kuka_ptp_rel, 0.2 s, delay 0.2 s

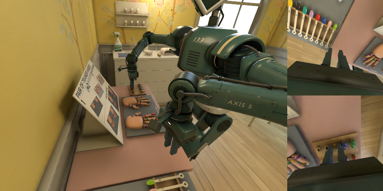R joints 84 66 -108 121 76 -72 58, 360 -278 37, -1 -1 -100, 0 -100 1, 16. L joints 70 87 -72 125 88 -89 51, 335 365 143, 0 -1 -100, 22 -97 1, 21. Torso joints 391. Base. Camera 495 621 488, -21 -84 -50, -97 22 4

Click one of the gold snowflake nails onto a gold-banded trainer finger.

R: GRIP(0.0)
